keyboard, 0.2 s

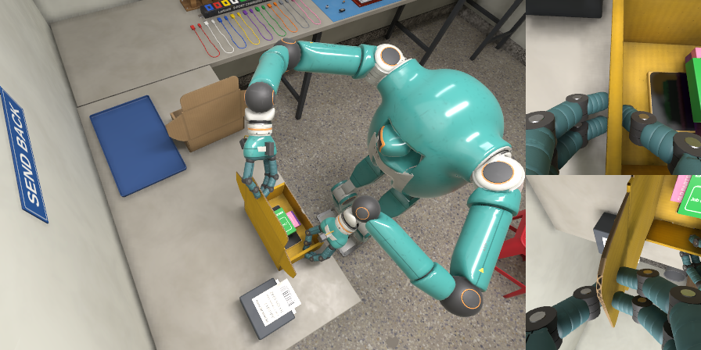R 26 689 327, 3 68 -73, 80 42 43, 0, tips 0 -8 145, 12 9 147, -12 5 145. L 186 908 235, -51 82 -27, -47 -1 88, 4, tips 0 11 145, 12 -10 146, -12 -10 146. Base. Camera 956, 4 88 48, 100 -5 0

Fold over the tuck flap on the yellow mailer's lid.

R> d5 f2 w3 k4 j7 index 0 -1 -1 L> x4
